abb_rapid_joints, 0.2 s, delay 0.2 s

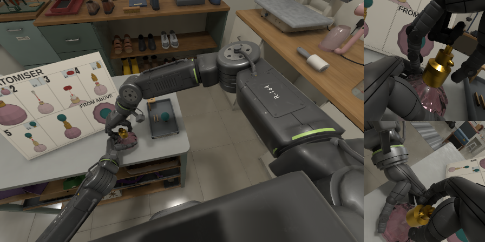R joints 89 10 -107 86 107 -39 -29, 457 119 89, 0 -2 -100, -7 100 -2, 40, tips 12 13 104, 20 66 105, 5 65 105, -8 34 55, -18 33 48. L joints -5 38 -36 123 -23 -41 128, 461 114 36, 52 -71 -47, -81 -59 0, 67, tips 13 2 104, 18 -75 106, 3 -80 105, -10 -79 102, -24 -75 92. Torso joints 729. Base. Camera 122 -19 568, 55 -16 -82, -28 -96 0
T_ROB_R: MoveAbsJ [89.2,10.0,-107.3,85.7,107.3,-39.2,-28.6], vmax, fine, tool0;
T_ROB_R: g_MoveTo 40.3;
T_ROB_R: Set_thumb [12.5,12.7,104.1];
T_ROB_R: Set_index [20.3,65.8,105.4];
T_ROB_R: Set_middle [5.1,65.4,105.2];
T_ROB_R: Set_ring [-8.2,33.8,55.4];
T_ROB_R: Set_little [-18.0,32.8,48.4];
T_ROB_L: MoveAbsJ [-4.7,38.2,-35.5,122.5,-22.7,-40.8,127.6], vmax, fine, tool0;
T_ROB_L: g_MoveTo 66.5;
T_ROB_L: Set_thumb [13.1,1.7,104.3];
T_ROB_L: Set_index [17.8,-74.9,105.8];
T_ROB_L: Set_middle [2.9,-80.0,105.1];
T_ROB_L: Set_ring [-10.4,-78.5,102.2];
T_ROB_L: Set_little [-23.6,-74.7,91.9];
Set_torso [728.9];
Set_base [0.0,0.0,0.0];

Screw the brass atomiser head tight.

T_ROB_R: MoveAbsJ [81.2,-0.5,-96.2,60.9,122.5,-73.0,-83.7], vmax, fine, tool0;
T_ROB_R: g_MoveTo 40.2;
T_ROB_R: Set_thumb [12.6,12.8,104.1];
T_ROB_R: Set_middle [5.1,65.3,105.2];
T_ROB_R: Set_ring [-8.8,34.2,54.9];
T_ROB_R: Set_little [-17.7,32.8,49.8];
T_ROB_L: MoveAbsJ [1.9,48.4,-40.1,120.0,-10.7,-28.0,124.4], vmax, fine, tool0;
T_ROB_L: g_MoveTo 51.8;
T_ROB_L: Set_thumb [12.7,-22.8,104.1];
T_ROB_L: Set_index [17.3,-62.0,105.8];
T_ROB_L: Set_middle [3.4,-72.4,104.9];
T_ROB_L: Set_ring [-9.8,-72.6,103.0];
T_ROB_L: Set_little [-24.3,-74.2,92.4];
Set_base [0.0,-0.1,0.0];
